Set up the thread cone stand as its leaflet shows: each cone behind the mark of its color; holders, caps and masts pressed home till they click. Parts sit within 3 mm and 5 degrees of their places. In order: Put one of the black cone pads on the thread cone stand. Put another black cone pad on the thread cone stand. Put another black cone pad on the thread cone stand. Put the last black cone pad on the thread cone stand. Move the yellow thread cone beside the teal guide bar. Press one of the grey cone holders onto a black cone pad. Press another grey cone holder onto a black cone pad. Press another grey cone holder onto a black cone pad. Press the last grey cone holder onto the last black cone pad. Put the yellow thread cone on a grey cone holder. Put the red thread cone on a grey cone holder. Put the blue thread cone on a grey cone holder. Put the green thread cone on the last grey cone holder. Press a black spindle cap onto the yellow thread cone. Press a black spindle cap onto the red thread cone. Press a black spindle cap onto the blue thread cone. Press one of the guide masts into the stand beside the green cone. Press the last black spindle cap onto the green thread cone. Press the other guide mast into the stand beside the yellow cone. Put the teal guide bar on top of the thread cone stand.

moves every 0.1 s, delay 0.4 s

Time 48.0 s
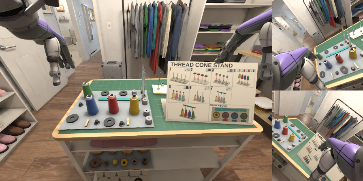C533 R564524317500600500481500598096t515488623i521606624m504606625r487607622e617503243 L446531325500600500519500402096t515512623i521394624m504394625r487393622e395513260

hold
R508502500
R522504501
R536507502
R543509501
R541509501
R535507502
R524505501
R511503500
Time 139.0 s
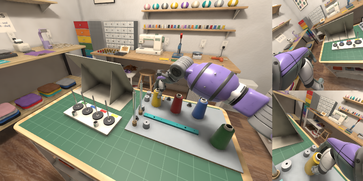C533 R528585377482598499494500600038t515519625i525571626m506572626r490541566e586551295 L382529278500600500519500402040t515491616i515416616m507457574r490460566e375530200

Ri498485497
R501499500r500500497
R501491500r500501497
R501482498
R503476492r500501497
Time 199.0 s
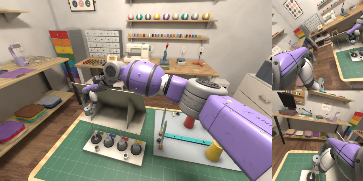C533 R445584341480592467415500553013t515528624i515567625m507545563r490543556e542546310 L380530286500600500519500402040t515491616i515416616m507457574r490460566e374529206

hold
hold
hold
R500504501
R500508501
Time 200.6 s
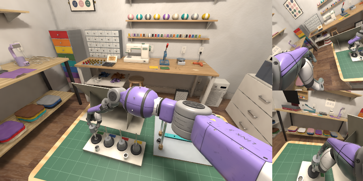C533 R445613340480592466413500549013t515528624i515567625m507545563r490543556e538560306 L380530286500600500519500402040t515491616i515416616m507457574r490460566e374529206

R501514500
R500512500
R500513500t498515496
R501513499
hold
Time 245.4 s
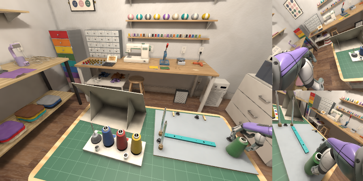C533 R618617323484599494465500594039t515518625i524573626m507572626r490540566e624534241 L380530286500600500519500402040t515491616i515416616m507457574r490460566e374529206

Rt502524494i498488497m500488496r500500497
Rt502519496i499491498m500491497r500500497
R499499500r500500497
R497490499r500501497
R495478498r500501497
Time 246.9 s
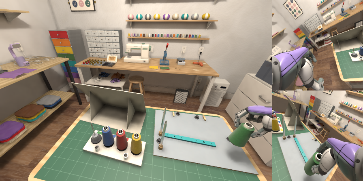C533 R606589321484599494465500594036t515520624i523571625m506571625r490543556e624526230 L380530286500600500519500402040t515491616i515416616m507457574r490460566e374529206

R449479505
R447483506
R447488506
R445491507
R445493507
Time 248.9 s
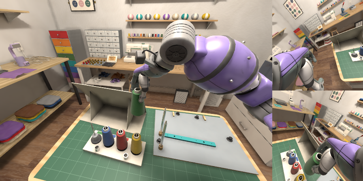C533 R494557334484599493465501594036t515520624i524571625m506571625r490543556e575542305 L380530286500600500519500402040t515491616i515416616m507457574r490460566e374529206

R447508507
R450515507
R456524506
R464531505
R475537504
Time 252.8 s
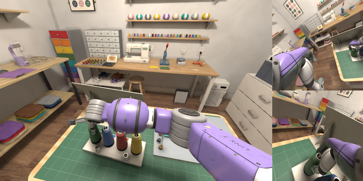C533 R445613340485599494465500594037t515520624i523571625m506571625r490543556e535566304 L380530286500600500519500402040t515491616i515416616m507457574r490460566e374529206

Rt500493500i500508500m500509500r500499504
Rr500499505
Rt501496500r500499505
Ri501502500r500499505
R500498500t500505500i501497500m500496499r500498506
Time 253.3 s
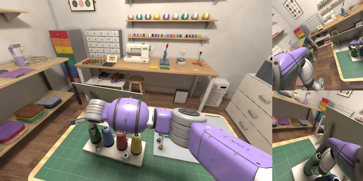C533 R445613340485599494465500594047t514515624i523577625m506577626r490543557e535566304 L380530286500600500519500402040t515491616i515416616m507457574r490460566e374529206

R501485500t500511500i500491500m500490499
R504470500t500513500i500488500m500488500e505484507
R511459500t500507500i500492500m500493500e511478509
R519454501t500506499i500497499r500500499e517477509
R528454502500500499500t500499500i500498500m500498500r500501500e525478508
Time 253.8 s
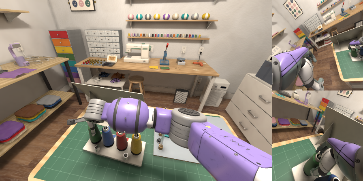C533 R445612340485599494465500594051t515513624i524580625m506579625r490540565e535565304 L380530286500600500519500402040t515491616i515416616m507457574r490460566e374529206

R537460502t500502500i500497500m500497500e532481507
R544469502t500506499i500497500m500497499r500500499e539486503
R551474502500500499500t501518496i499492498m500492497r500500497e545488500
R554480502500500498500t500500501i500499500m500499500r500499500
R555487502t501505499i500496499m500496499r500500499
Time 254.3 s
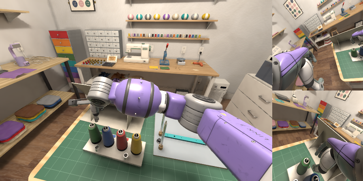C533 R454590340485599495465499594031t515524624i524569625m506569625r490540566e543556308 L380530286500600500519500402040t515491616i515416616m507457574r490460566e374529206

R555490503t499492502i501504501m500504502r500500502
R557494502i500503501
R557495502500500498500e548493480
R557495502e547491477
R556495502500500498500e544491474
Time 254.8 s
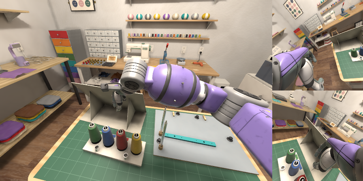C533 R484578341487599496465499594017t516532623i524564624m506564624r490540565e571550305 L380530286500600500519500402040t515491616i515416616m507457574r490460566e374529206

R555496502e542493471
R556495503500500499500e539491469
R555497502
R557495502500500498500
R557495502
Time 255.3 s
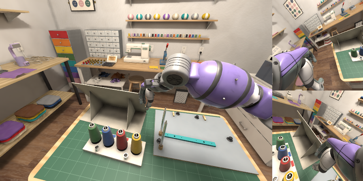C533 R514576343489599497465499594026t515527624i523567625m506567625r490540566e596546292 L380530286500600500519500402040t515491616i515416616m507457574r490460566e374529206

R557495503500500498500
R556496503
R556496502500500499500
R556495502501500499500
R555495502
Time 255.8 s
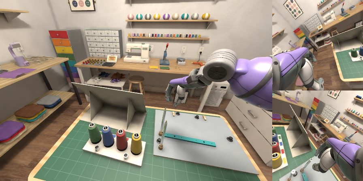C533 R541573343491600497465500594026t515527624i523567625m506567625r490540566e610542278 L380530286500600500519500402040t515491616i515416616m507457574r490460566e374529206

R555496502500500498500
R557495502
R555495502500500499500
R557495502501501499500
R556496502501501498500
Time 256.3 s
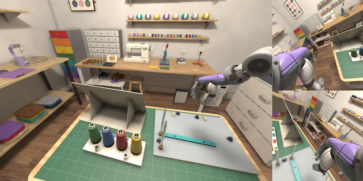C533 R574571345493600498465500594026t515527624i523567625m506567625r490540566e620536258 L380530286500600500519500402040t515491616i515416616m507457574r490460566e374529206

R555496502
R555498502500500498500
R555503502
R553509501
R549519500500500498500
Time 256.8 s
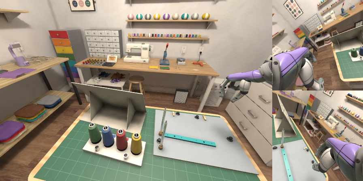C533 R601568345495600499465500594026t515527624i523567625m506567625r490540566e622533252 L380530286500600500519500402040t515491616i515416616m507457574r490460566e374529206

R542528498
R531539497501500498500
R522546496
R513551495
R505555495500500499500
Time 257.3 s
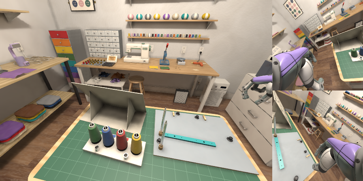C533 R630575345497600498465500594026t515527624i523567625m506567625r490540566e621535255 L380530286500600500519500402040t515491616i515416616m507457574r490460566e374529206

R499555495500500498500
R495555494
R492551494
R490544495
R492534497501500499500
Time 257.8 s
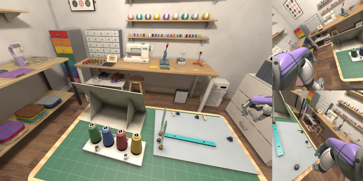C533 R636600343498600499465500594026t515527624i523567625m506567625r490540566e621537255 L380530286500600500519500402040t515491616i515416616m507457574r490460566e374529206

R494523498
R496512498
hold
R500500500
hold
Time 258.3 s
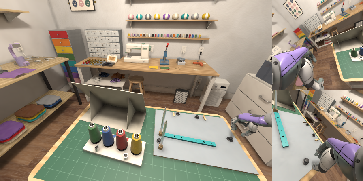C533 R633623341500600500465500594026t515527624i523567625m506567625r490540566e620543257 L380530286500600500519500402040t515491616i515416616m507457574r490460566e374529206

hold
R500499502
hold
hold
R499500501
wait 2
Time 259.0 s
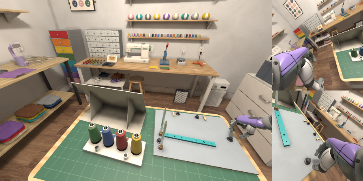C533 R632624341500600500465500594026t515527624i523567625m506567625r490540566e620544257 L380530286500600500519500402040t515491616i515416616m507457574r490460566e374529206

R495505498
R490511496
R489516496
R491517497t500504500i500497500m500497500
R495515499t500506500i500495500m500495500
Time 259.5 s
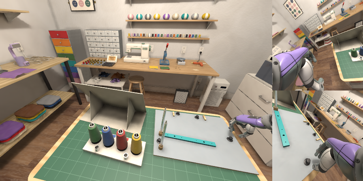C533 R632624341500600500465500594026t515527624i523567625m506567625r490540566e620544257 L380530286500600500519500402040t515491616i515416616m507457574r490460566e374529206

R499512499i500495500m500495500
R501507500t500505500i500494500m500495500
R500502500t500504500i500494500m500495500
Rt500504500i500494500m500495500
Rt500499500i500499500m500494500
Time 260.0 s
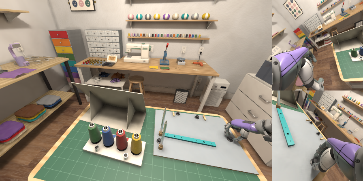C533 R627632340500600500465500594020t515530624i523565626m506565625r490540566e620546258 L380530286500600500519500402040t515491616i515416616m507457574r490460566e374529206

Rt501504499i500497499m500498499
R500501500t501510497i499496498m500498498r500500498
Rt501510497m500499498r500500497
Rt501508498i499497499r500500497
Rr500500497
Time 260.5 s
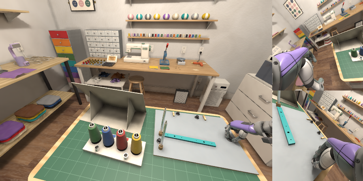C533 R627633340500600500465500594011t514533625i524558626m506558626r490540566e619547258 L380530286500600500519500402040t515491616i515416616m507457574r490460566e374529206

Rm500497499r500500497
R501498500
R503489501i499495499r500501497
R504477502
R503463503i499495498
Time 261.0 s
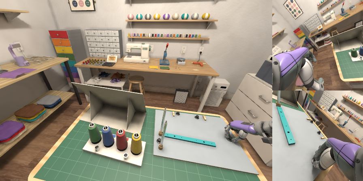C533 R627633340500600500465500594010t515534624i524559626m506559625r490540563e619547258 L380530286500600500519500402040t515491616i515416616m507457574r490460566e374529206

R499454503t501508498r500501499
R491449501r500501499
R480449500r500501499
R469454498m499496498r500501499
R461461497t501509497r500501499
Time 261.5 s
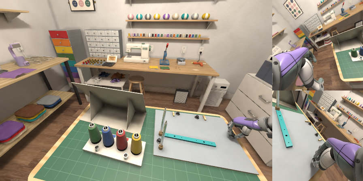C533 R628624341500600500465500594010t515534625i524558626m507559625r490541559e621543256 L380530286500600500519500402040t515491616i515416616m507457574r490460566e374529206

R454468495
R449473494r500500499
R447480493
R445483493e500501500
R445485493
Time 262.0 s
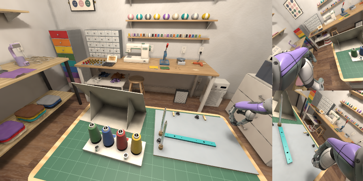C533 R617600340501600500465500594009t515534624i524558625m506559625r490543557e623530248 L380530286500600500519500402040t515491616i515416616m507457574r490460566e374529206

R445486494
R445487493
R445487493
R445487493499500501500
R445487493
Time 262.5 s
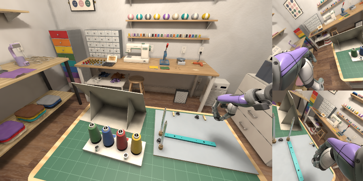C533 R586588336501600500465500594009t515535624i524558626m506559625r490543556e623528247 L380530286500600500519500402040t515491616i515416616m507457574r490460566e374529206

R445487493
R443486493
R445487494e473528546
R445488493
R444490493
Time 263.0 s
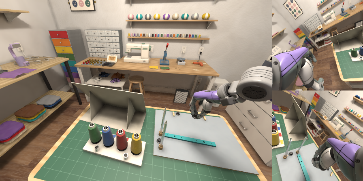C533 R559582333500600500465500594009t515535624i524559626m506559625r490543556e621537257 L380530286500600500519500402040t515491616i515416616m507457574r490460566e374529206

R443494492
R444501493
R445507493
R453517494
R462525495e470514513
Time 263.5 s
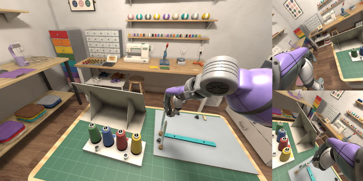C533 R527575329500600499465500594009t515535624i524559626m506559625r490543556e600554286 L380530286500600500519500402040t515491616i515416616m507457574r490460566e374529206

R473533496
R483536497
R492533498
R497525499
R499514500
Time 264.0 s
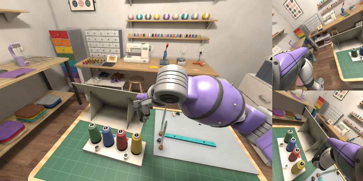C533 R502583326500600499465501594009t515535624i524559626m506559625r490543556e581562297 L380530286500600500519500402040t515491616i515416616m507457574r490460566e374529206

hold
hold
hold
hold
R501503499501500500500
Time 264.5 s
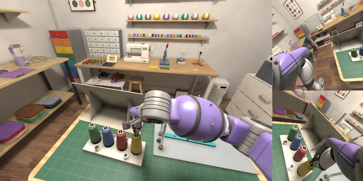C533 R499595326500600499465501594009t515535624i524559626m506559625r490543556e580568295 L380530286500600500519500402040t515491616i515416616m507457574r490460566e374529206

R501507499
R500509499
R500509499
R500507499
R500507500
R500507500
R500507500
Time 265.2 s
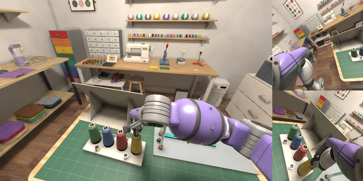C533 R499598325500600500465500594009t515535624i524559626m506559625r490543556e581570294 L380530286500600500519500402040t515491616i515416616m507457574r490460566e374529206

R500507500t500508498i499494498m501497499
R500508500
R501507500500500500500
hold
hold
